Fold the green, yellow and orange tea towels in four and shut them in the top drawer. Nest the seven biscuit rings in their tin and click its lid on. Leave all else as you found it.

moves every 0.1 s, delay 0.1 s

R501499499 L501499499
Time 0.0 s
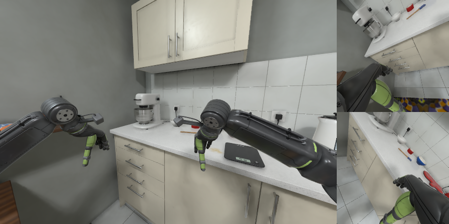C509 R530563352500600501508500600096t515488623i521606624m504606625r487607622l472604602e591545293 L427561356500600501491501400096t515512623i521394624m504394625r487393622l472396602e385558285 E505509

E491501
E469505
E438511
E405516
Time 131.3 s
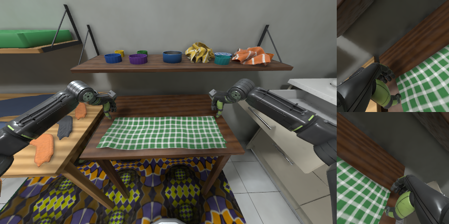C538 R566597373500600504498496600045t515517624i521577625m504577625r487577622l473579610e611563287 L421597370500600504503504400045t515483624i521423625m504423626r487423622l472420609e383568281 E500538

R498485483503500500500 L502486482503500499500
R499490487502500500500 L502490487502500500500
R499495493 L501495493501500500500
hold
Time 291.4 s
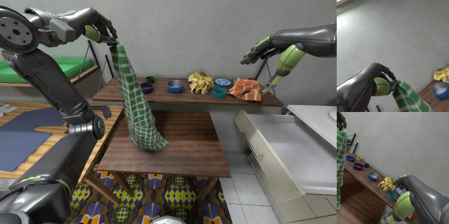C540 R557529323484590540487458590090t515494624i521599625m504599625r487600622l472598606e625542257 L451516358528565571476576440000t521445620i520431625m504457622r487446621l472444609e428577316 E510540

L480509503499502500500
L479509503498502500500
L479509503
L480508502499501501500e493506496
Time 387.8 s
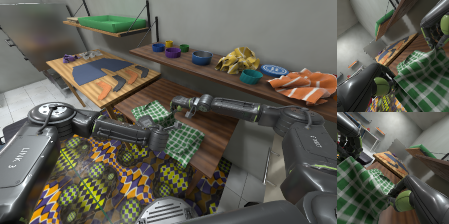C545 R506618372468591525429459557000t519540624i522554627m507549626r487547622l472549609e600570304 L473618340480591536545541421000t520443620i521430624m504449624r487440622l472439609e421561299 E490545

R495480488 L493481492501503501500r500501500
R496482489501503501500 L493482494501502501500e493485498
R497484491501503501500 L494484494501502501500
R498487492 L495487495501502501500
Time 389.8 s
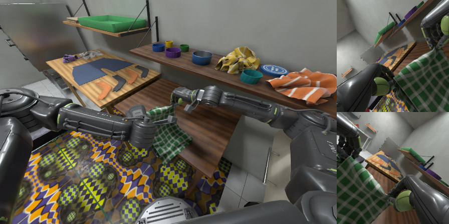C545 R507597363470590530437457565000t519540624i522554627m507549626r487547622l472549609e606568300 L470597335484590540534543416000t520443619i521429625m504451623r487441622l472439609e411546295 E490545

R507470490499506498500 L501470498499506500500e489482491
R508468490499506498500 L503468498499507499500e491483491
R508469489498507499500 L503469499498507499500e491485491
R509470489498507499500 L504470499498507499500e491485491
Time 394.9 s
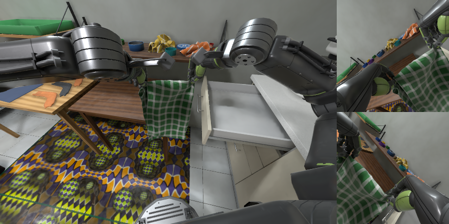C545 R522554348488595528463469588000t519540624i522554627m507549626r487547622l472549609e607546300 L477554335500595531501531405000t520442619i521429625m504451623r487441622l472439609e401525284 E490545

hold
hold
hold
hold
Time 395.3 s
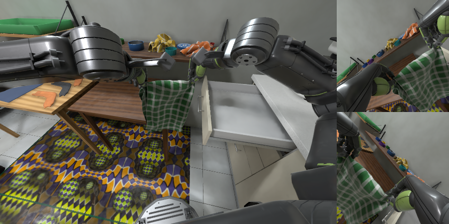C545 R522554347488595528463469588000t519540624i521554627m507549626r487547622l472549609e607546300 L478554334500595532501532405000t520442619i521429625m504451623r487441622l472439609e401525283 E490545

hold
hold
hold
E493498
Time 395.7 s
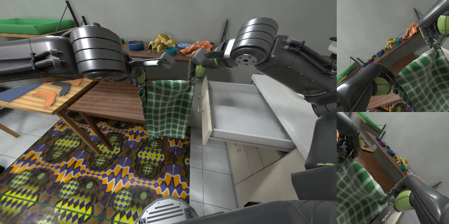C545 R522554348488595528463470588000t519540624i521554627m507549626r487547622l472549609e607546300 L478554335500595531501531405000t520442619i521429625m504451623r487441622l472439609e401525283 E490545

E471493
E444486
E425482
E429482
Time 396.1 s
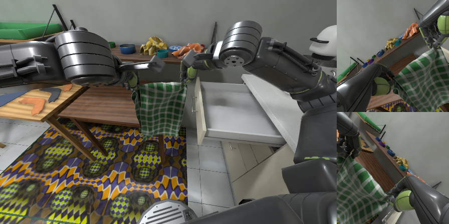C544 R511555349486595527455470584000t519540624i521554627m507549626r487547622l472549609e600546310 L467555332497595531510531406000t520442619i521429625m504451623r487441622l472439609e397525273 E485544

E452488
hold
hold
hold
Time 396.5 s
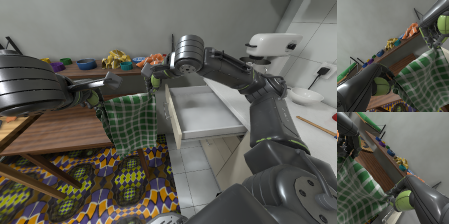C540 R481556347479595523436470571000t519540624i521554627m507549626r487547622l472549609e577547331 L443556320490595530533531411000t520442619i521429625m504451623r487441622l472439609e389526246 E471540

hold
hold
hold
hold
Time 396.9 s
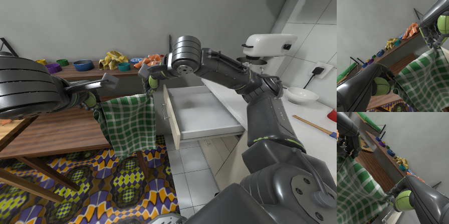C540 R480556347479595522435470570000t519540624i521554627m507549626r487547622l472549609e576548331 L442556320489595529534531411000t520442619i521429625m504451623r487441622l472439609e389527245 E470540

hold
hold
hold
hold
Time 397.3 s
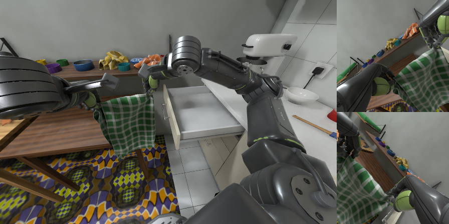C540 R480556347479595522435470570000t519540624i521554627m507549626r487547622l472549609e576548331 L442556320489595529534531411000t520442619i521429625m504451623r487441622l472439609e389527245 E470540

hold
hold
hold
hold
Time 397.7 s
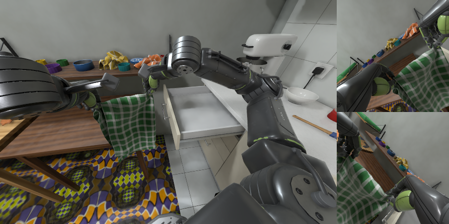C540 R480556347479595522435470570000t519540624i521554627m507549626r487547622l472549609e576548331 L442556320489595529534531411000t520442619i521429625m504451623r487441622l472439609e389527245 E470540

hold
hold
hold
hold
B499498496
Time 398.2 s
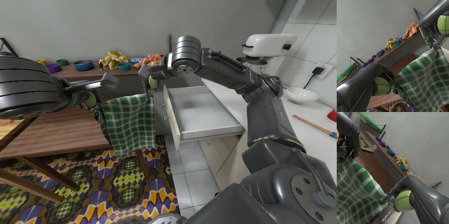C540 R480556347479595522435470570000t519540624i521554627m507549626r487547622l472549609e576548331 L442556320489595529534531411000t520442619i521429625m504451623r487441622l472439609e389527245 E470540

B495492486
B490483470
B484474455
B480467443
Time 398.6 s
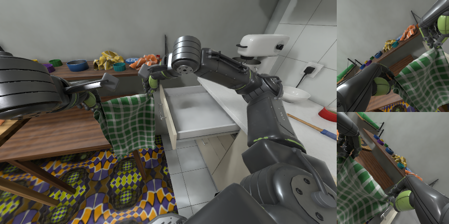C540 R481556347480595522435470570000t519540624i521554627m507549626r487547622l472549609e579547331 L443556320490595530534531411000t520442619i521429625m504451623r487441622l472439609e391526245 E470540

B477462435
B475460430
B474460430
B476463433
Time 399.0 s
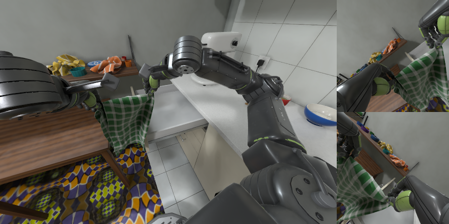C540 R480556347479595522435470570000t519540624i521554627m507549626r487547622l472549609e576547331 L443556319489595529533531411000t520442619i521429625m504451623r487441622l472439609e389526244 E470540

B479467440
B482472450
B487479464
B493488478
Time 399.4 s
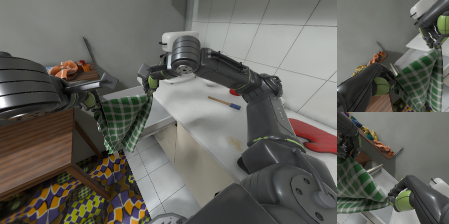C540 R480556347479595522436469570000t519540624i521554627m507549626r487547622l472549609e575547331 L442556319489595529533531411000t520442619i521429625m504451623r487441622l472439609e387527244 E470540

hold
hold
hold
hold
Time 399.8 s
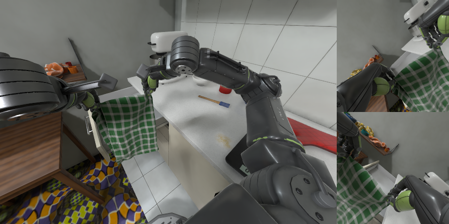C540 R479556347479595522435469570000t519540624i521554627m507549626r487547622l472549609e574547332 L441556320489595529534531411000t520442619i521429625m504451623r487441622l472439609e387527244 E470540

hold
hold
hold
hold
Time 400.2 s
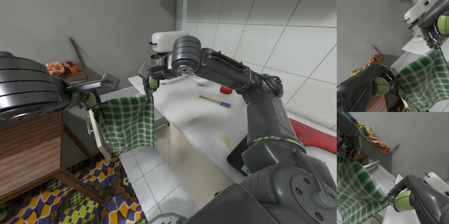C540 R480556347479595522435469570000t519540624i521554627m507549626r487547622l472549609e576548331 L442556320489595529533531411000t520442619i521429625m504451623r487441622l472439609e388526245 E470540

hold
hold
E512503
E536510
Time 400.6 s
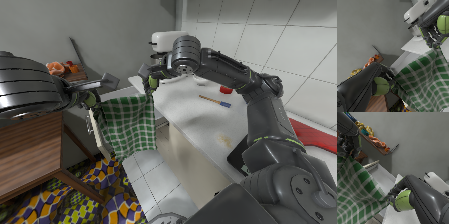C540 R480556347479595522435470570000t519540624i521554627m507549626r487547622l472549609e576548331 L442556320489595529534531411000t520442619i521429625m504451623r487441622l472439609e389527245 E470540

E560517
E570520
E557516
hold
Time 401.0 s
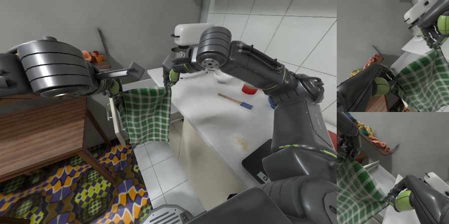C543 R504555349484595526450470581000t519540624i521554627m507549626r487547622l472549609e595546315 L462555330495595531515531406000t520442619i521429625m504451623r487441622l472439609e394525267 E481543

hold
hold
hold
hold
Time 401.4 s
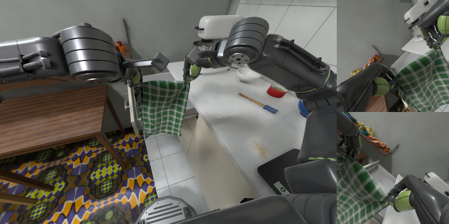C545 R518554348487595528460470587000t519540624i521554627m507549626r487547622l472549609e605546304 L474554334499595531504531405000t520442619i521429625m504451623r487441622l472439609e399525279 E488545

hold
hold
hold
hold
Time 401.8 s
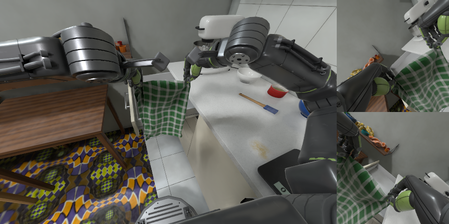C545 R518554348487595528460470587000t519540624i521554627m507549626r487547622l472549609e605546303 L474554334499595531504531405000t520442619i521429625m504451623r487441622l472439609e400525280 E488545

hold
hold
hold
hold
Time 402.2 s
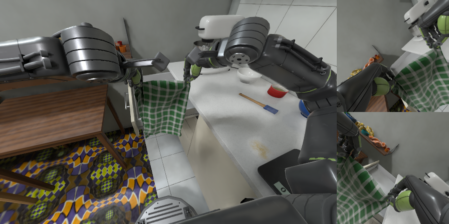C545 R518554348487595528460470587000t519540624i521554627m507549626r487547622l472549609e605546303 L474554334499595531504531405000t520442619i521429625m504451623r487441622l472439609e399525280 E488545

hold
hold
hold
hold
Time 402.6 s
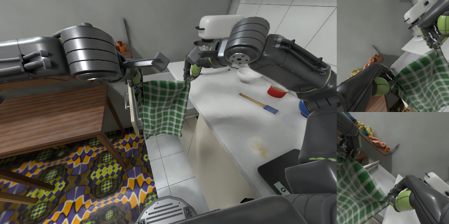C545 R518554348487595528460470587000t519540624i521554627m507549626r487547622l472549609e605546303 L474554334499595531504531405000t520442619i521429625m504451623r487441622l472439609e399525280 E488545

R500505501 L499505501
R500512503 L499512503
R499519506 L500519506499500500500
R499524508499500499500 L500524509
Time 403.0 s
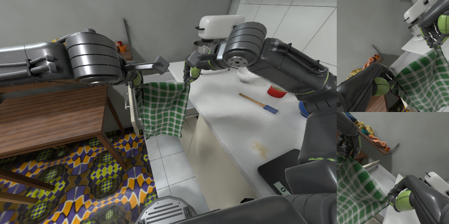C545 R518557349487595528460470587000t519540624i521554627m507549626r487547622l472549609e605547303 L474557335499595531504531405000t520442619i521429625m504451623r487441622l472439609e399526280 E488545

R499528510 L499529510499499500500
R500530510 L499530510
R500530510499500500500 L499531510499500500500e501515506
R499530510 L499531511499500500500
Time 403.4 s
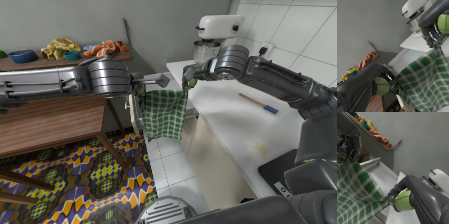C545 R518569354488596527460471587000t519540624i521554627m507549626r487547622l472549609e606553303 L474569339499596530505530405000t520442619i521429625m504451623r487441622l472439609e400533283 E488545

R499530510499501499500 L499531511499500500500
R499531510 L499531511499500500500
R499528510 L499528509499499500500
R499525508499500500500e499508500 L499524508499499499500
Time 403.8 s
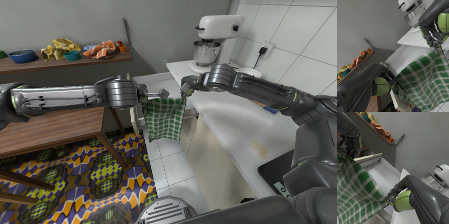C545 R518583359489596525461473588000t519540624i521554627m507549626r487547622l472549609e606559303 L474583345498596528505528404000t520442619i521429625m504451623r487441622l472439609e401541286 E488545

R500519506e499506500 L499520506
R499513504e498505501 L499514505500500500500
R499507502e499503501 L499508502
R499501500 L499501500500500500500
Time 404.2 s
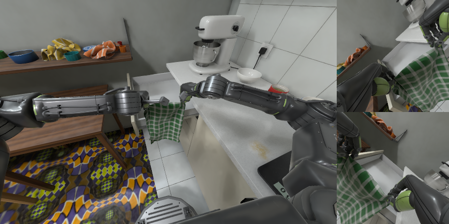C545 R518592362489597524461474588000t519540624i521554627m507549626r487547622l472549609e605562303 L474593348499597526506526404000t520442619i521429625m504451623r487441622l472439609e402546287 E488545

hold
hold
hold
B501500500
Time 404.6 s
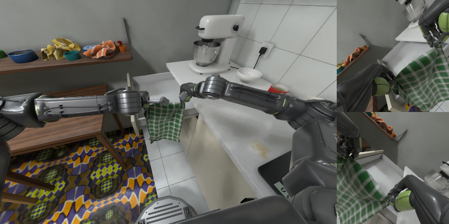C545 R518593362489596524461474588000t519540624i521554627m507549626r487547622l472549609e605561303 L474593348499597526506526404000t520442619i521429625m504451623r487441622l472439609e402546288 E488545

B506501500
B515501500
B526502500
B535503500
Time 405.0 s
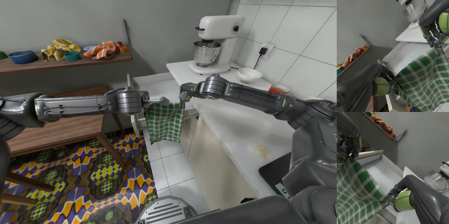C545 R518592363489596524461473588000t519540624i521554627m507549626r487547622l472549609e605562304 L473592349498596526506527404000t520442619i521429625m504451623r487441622l472439609e401547289 E488545

B542505500
B548505500
R499499499500500499500 B553505500
B556505500
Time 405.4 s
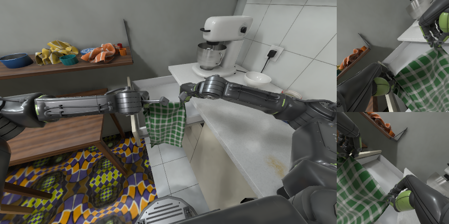C545 R518593363489597524461474588000t519540624i521554627m507549626r487547622l472549609e605562303 L473593349498597526506526404000t520442619i521429625m504451623r487441622l472439609e402547288 E488545

B557505500
B556505499
B553505499
B549505500
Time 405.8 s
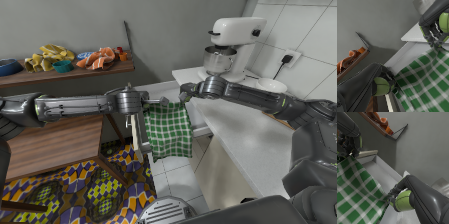C545 R518593362490597524460474588000t519540624i521554627m507549626r487547622l472549609e605561303 L474593349499597526506526404000t520442619i521429625m504451623r487441622l472439609e402546287 E488545

B543505501
B536504500
B528502500
B519501500
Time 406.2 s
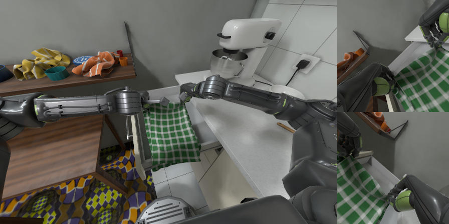C545 R518593362490597523460474588000t519540624i521554627m507549626r487547622l472549609e606561302 L474593348499597526506526404000t520442619i521429625m504451623r487441622l472439609e402546287 E488545

B509501500
hold
hold
hold
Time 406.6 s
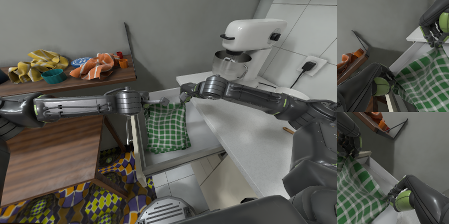C545 R518593361490597524460474588000t519540624i521554627m507549626r487547622l472549609e606561302 L474593348499597526506526404000t520442619i521429625m504451623r487441622l472439609e402546287 E488545

hold
hold
hold
hold
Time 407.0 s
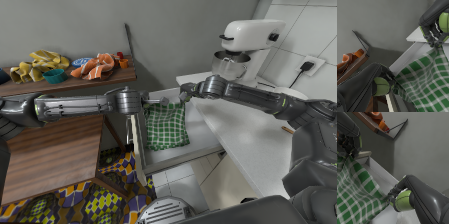C545 R518593362490597524460474588000t519540624i521554627m507549626r487547622l472549609e605561303 L474593349498597526506526404000t520442619i521429625m504451623r487441622l472439609e402546288 E488545

hold
hold
hold
hold
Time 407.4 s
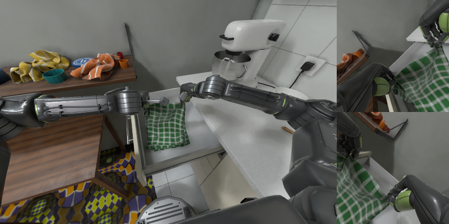C545 R518593362490597524460474588000t519540624i521554627m507549626r487547622l472549609e605561303 L474593348499597526506526404000t520442619i521429625m504451623r487441622l472439609e402546288 E488545

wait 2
R498502502 L498502502
R497505506 L497506507
R496509511 L496510512
R496511514499501500500 L496512515
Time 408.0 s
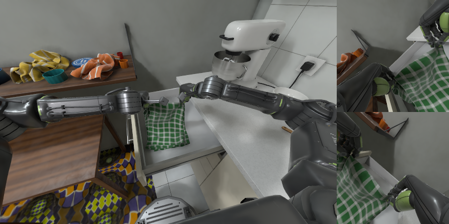C545 R517594364490597524460474588000t519540624i521554627m507549626r487547622l472549609e604562304 L473595351499597526506526404000t520442619i521429625m504451623r487441622l472439609e402547288 E488545

R495513515 L495513517500501500500
R495514516500501499500 L494514518
R495515517500501499500 L494515519
R495515518 L494515519e504508503
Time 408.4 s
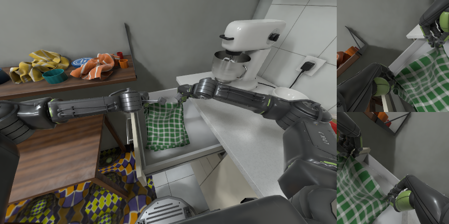C545 R516601372491597523461476589000t519540624i521554627m507549626r487547622l472549609e601565306 L471601359499597525505525403000t520442619i521429625m504451623r487441622l472439609e403551289 E488545

R495515518499501500500 L494515519499501500500e506506504
R495515517e492505505 L494514519e506507503
R494515517500501500500 L494515519e507509504
R495514517500501499500 L495515519
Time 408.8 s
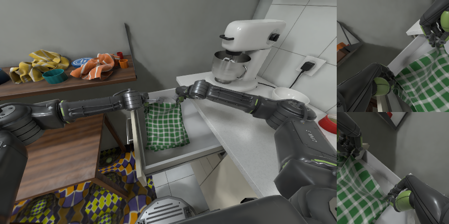C545 R514608380491597521462477590000t519540624i521554627m507549626r487547622l472549609e596568309 L469608368499597524504524403000t520442619i521429625m504451623r487441622l472439609e405555290 E488545

R495515517499501499500 L495515519500501499500
R495514517499501500500 L494514519499501499500
R495516516498501499500 L494516518498501500500
R496516516498501499500 L495517518
